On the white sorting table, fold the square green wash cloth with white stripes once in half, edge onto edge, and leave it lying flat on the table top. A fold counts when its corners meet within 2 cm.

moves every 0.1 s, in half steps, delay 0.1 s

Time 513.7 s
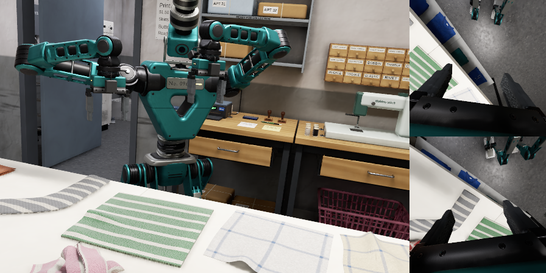C513 R431555518500600500588500548094e362517540 L505537530500600500588500548094e564486575

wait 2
R504500494500502496500
R510502484502506492500e504516490
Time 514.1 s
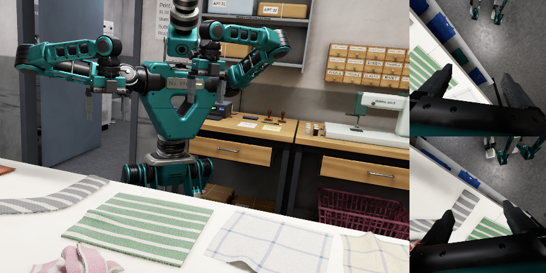C513 R431555518500600500588500548094e362516540 L505537530500600500588500548094e564486575

R515504474504510488500e508530480
R523506461506512484500
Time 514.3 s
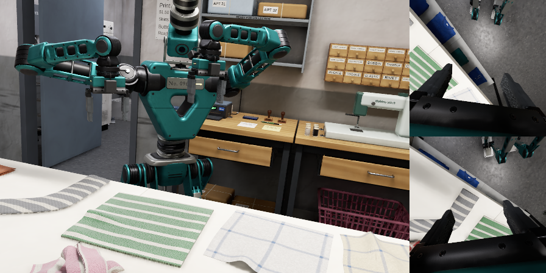C513 R432556515504600501589496545094e363520538 L505537530500600500588500548094e564486575

R529508451508516482500
R535512445510518480500
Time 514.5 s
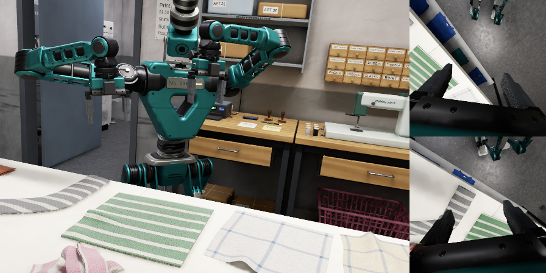C513 R435556511511599503591489541094e364524535 L505537530500600500588500548094e564486575

R542520435511520478500e525556455
R548526429514522480500e535556449
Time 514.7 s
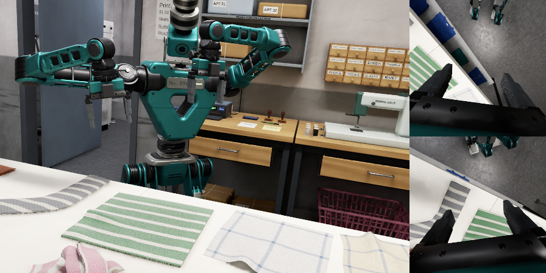C513 R439558504519598506592480533094e367530530 L505537530500600500588500548094e564486575

R556532425514524482500e543550449
R564540424516524486500e551548447
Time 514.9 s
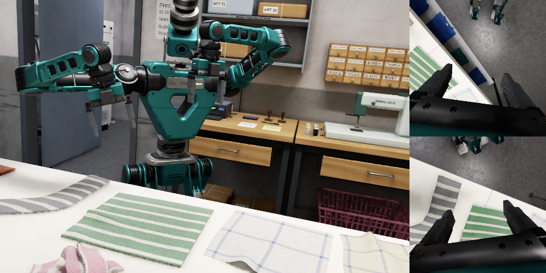C513 R445561496527596510593471524094e372536524 L505538530500600500588500548094e564486575

R572550424516522490500e567544440
R582556426514520496500e577540440
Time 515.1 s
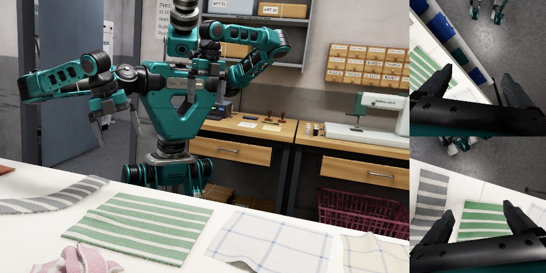C513 R452566488533593513593465513094e379541518 L505537530500600500588500548094e564486575

R588562430512520502500e585528442
R592564436510518506500e593518444
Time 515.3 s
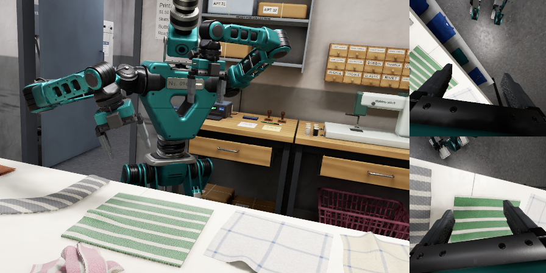C513 R459571481535592516593464506094e383543514 L505537530500600500588500548094e564486575

R593564442506516512500e601508448
R589560448500514518500e603498455
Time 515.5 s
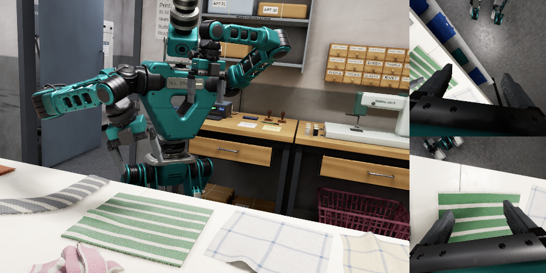C513 R472580473533593518594467497094e400546505 L505538530500600500588500548094e564486575

R585554450493514522500e603488463
R577544450487514524500e605480469
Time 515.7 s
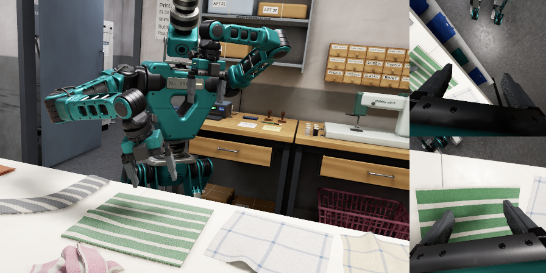C513 R481586467527595517596474492094e411545501 L505537530500600500588500548094e564486575

R567532450483512526500e602476480
R557518449479510527500e598468488
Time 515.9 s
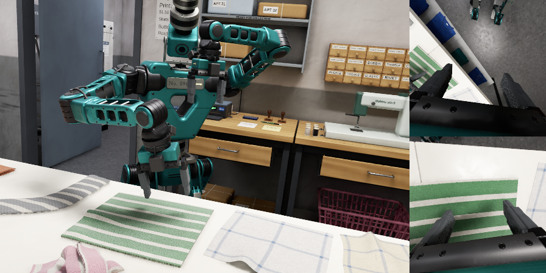C513 R490591462518598511598484488094e423542498 L505538530500600500588500548094e564486575

R547504449475510525500e588462494
R539490447473510523500e582460500
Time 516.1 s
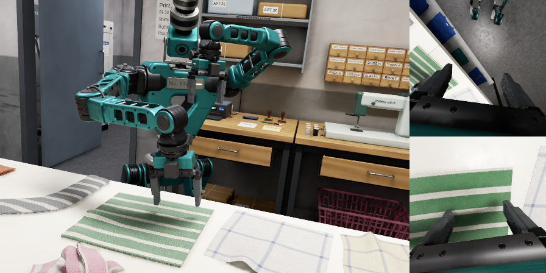C513 R494593458510599505599491486094e429540498 L505537530500600500588500548094e564486575

R531482449470508521500e572466504
R525474453470508517500e558470507
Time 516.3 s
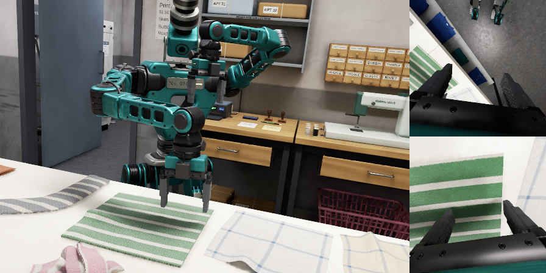C513 R498592452501600495599498483094e438536498 L505538530500600500588500548094e564486575

R519470460474506513500e550474507
R515470468478506511500e542476509 Le502496502
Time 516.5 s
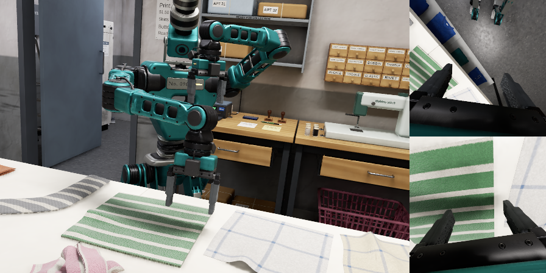C513 R502589445493598482598504479094e447531499 L505537530500600500588500548094e564486575

R511476476484504508500e532482507
R508482484488502506500e522490505
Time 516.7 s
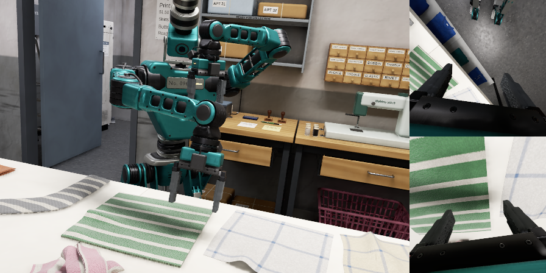C513 R503585442488596475597506477094e451529500 L505538530500600500588500548094e564486575

R504490492e508494504
hold
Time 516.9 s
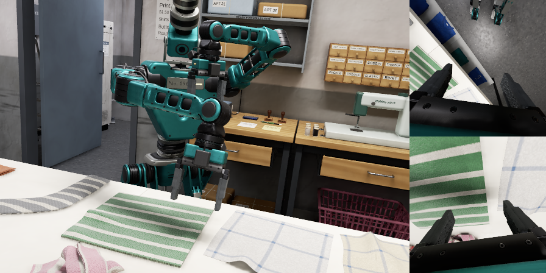C513 R504584441486595472597507476094e453528500 L505538530500600500588500548094e564486575

hold
hold
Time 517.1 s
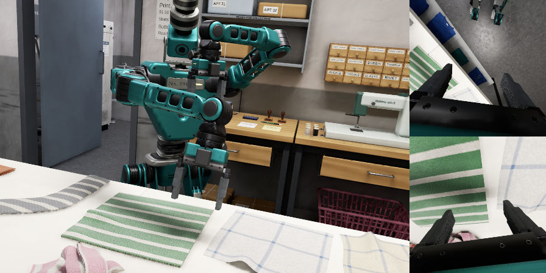C513 R504584441486595472597507476094e453528500 L505537530500600500588500548094e564486575

R500506500500500500492
R498512502500500500480
R498518504
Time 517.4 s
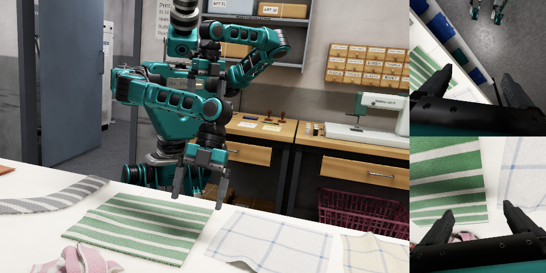C513 R504584441486595471597507476091e453529500 L505537530500600500588500548094e564486575

R496522502500500500481
R498526502
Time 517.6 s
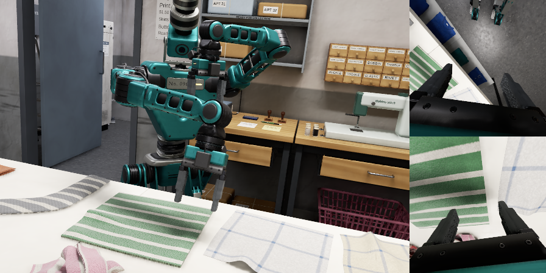C513 R504586441486595471597507476070e452530500 L505537530500600500588500548094e564486575

R498530504500502500489
R500538504
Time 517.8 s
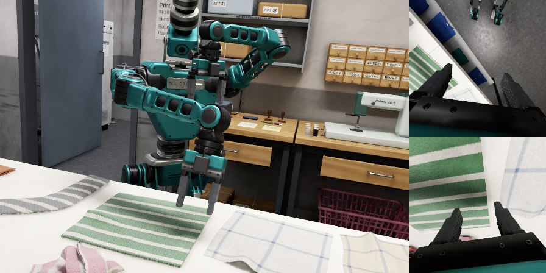C513 R503590441486595471597507476058e451532500 L505537530500600500588500548094e564486575

R498546502
R500542502
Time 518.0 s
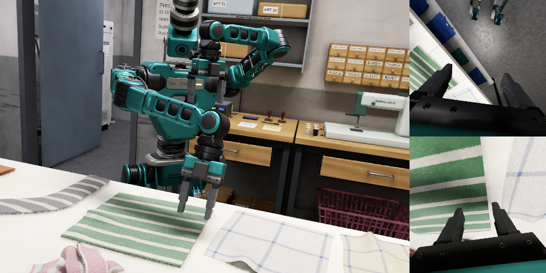C513 R503593442486595472597507475054e452533500 L505537530500600500588500548094e564486575

R500532500
R500522500
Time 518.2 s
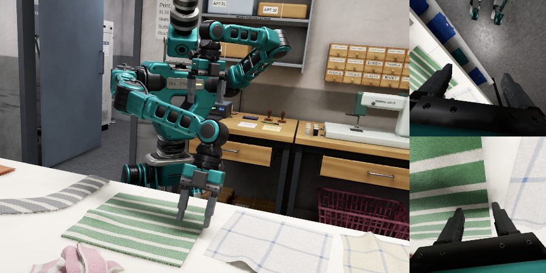C513 R503598442486595472597507475054e452536500 L505537530500600500588500548094e564486575

R500516500
hold
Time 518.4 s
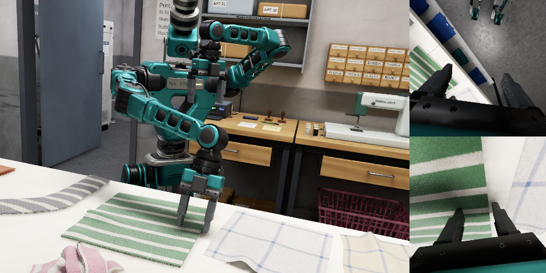C513 R503600442486595471597507475054e452536501 L505537530500600500588500548094e564486575

hold
hold
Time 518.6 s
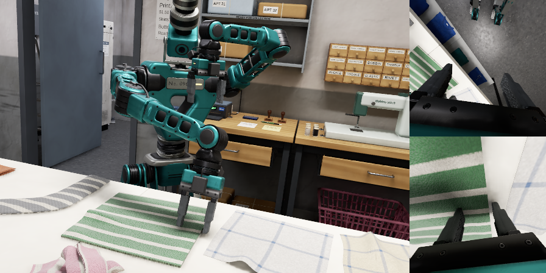C513 R503600442486595471597506475054e452537501 L505537530500600500588500548094e564486575

R494506502502500500496
R490506502
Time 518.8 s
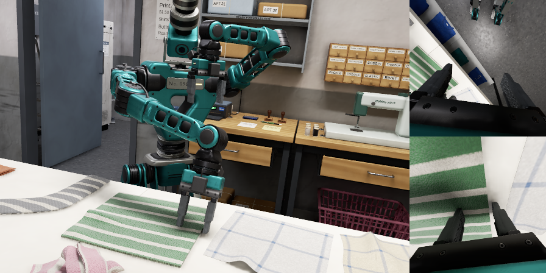C513 R503600442487595471597506475054e452537501 L505537530500600500588500548094e564486575

R486504502
R486504504500500502496
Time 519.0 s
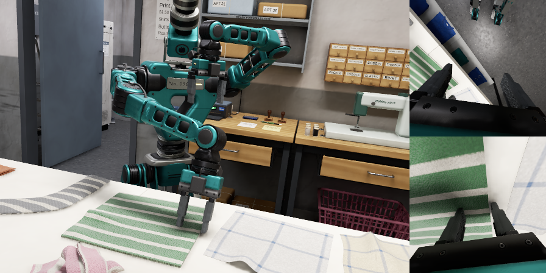C513 R502600442487595472597506475050e450536500 L505538530500600500588500548094e564486575

R486504502
R486502502500500502496
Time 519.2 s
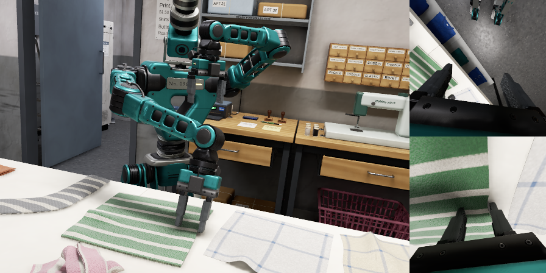C513 R501600442487595471597506476046e449536500 L505537530500600500588500548094e564486575

R486502502
R488502502502500500496
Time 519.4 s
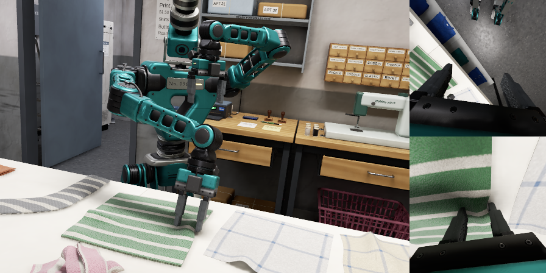C513 R500600443486595471597506476042e448536499 L505537530500600500588500548094e564486575

R488502502
R490502504500500500496
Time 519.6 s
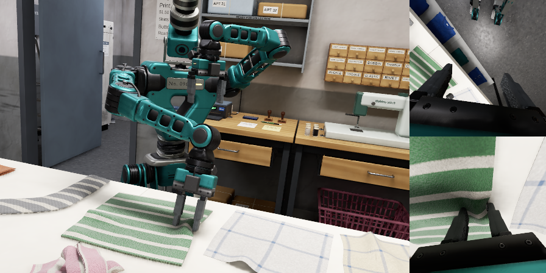C513 R499600443487595472597506476038e445536499 L505537530500600500588500548094e564486575

hold
R498502500500500500496
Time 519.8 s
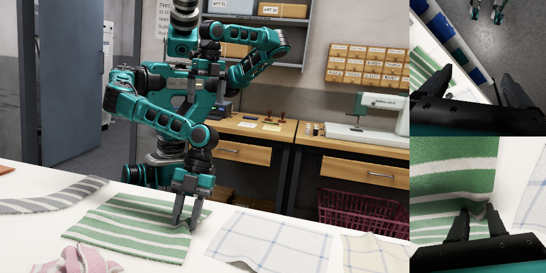C513 R498600443487595471597506476034e444536498 L505537530500600500588500548094e564486575

hold
R500502500500500500496
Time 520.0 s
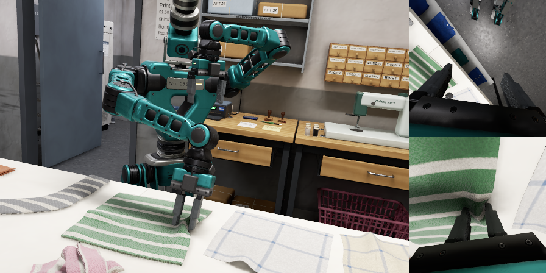C513 R498600443486595471597506475030e444536498 L505537530500600500588500548094e564486575

hold
R500502500500500500496
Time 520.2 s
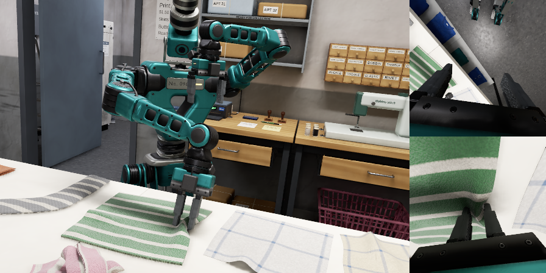C513 R498600443486595471597507475026e444536498 L505537530500600500588500548094e564486575

hold
R500502500500500500496
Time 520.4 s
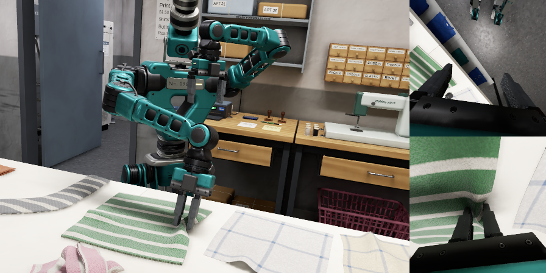C513 R498600443486595471597507475022e444536498 L505537530500600500588500548094e564486575

hold
R502502500500500500496
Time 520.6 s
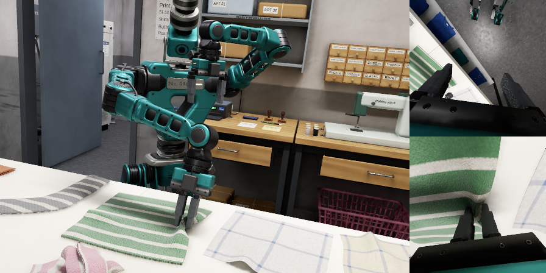C513 R498600443486595471597507475018e444536498 L505537530500600500588500548094e564486575

hold
R502502500500500498496
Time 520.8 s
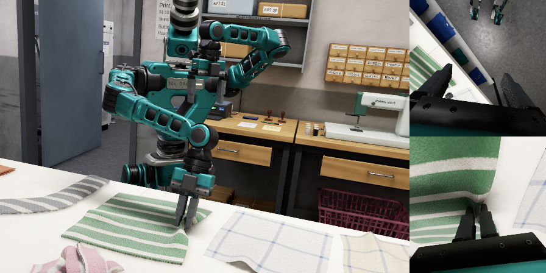C513 R498600443486595471597507475015e444536498 L505537530500600500588500548094e564486575

hold
R502504500500500500497
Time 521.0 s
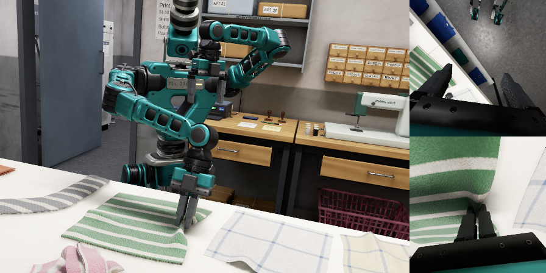C513 R498600443486595471597506475011e444536498 L505537530500600500588500548094e564486575

hold
R502504500500500500497
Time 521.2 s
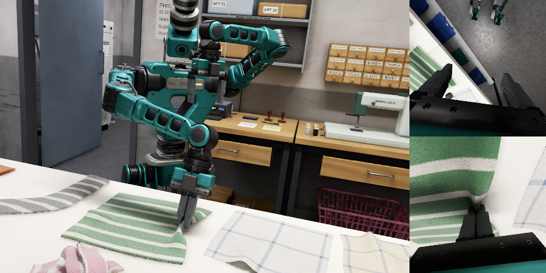C513 R498600443486595471597507475007e444536498 L505537530500600500588500548094e564486575

hold
hold
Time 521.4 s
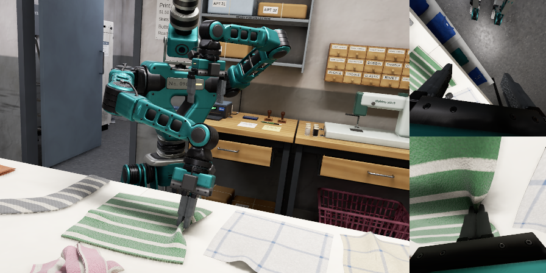C513 R498600443486595471597507475005e444536499 L505537530500600500588500548094e564486575

hold
R500498500500498496500
R496490500498498488506
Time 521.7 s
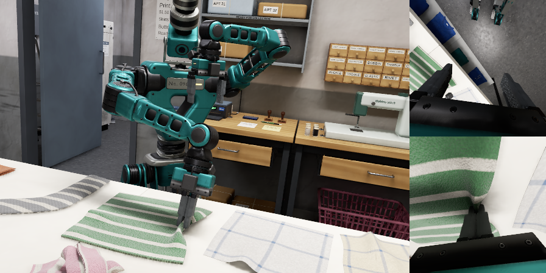C513 R498600443487595471597506475005e443536498 L505537530500600500588500548094e564486575

R490484502495500478500
R484476502493500470500
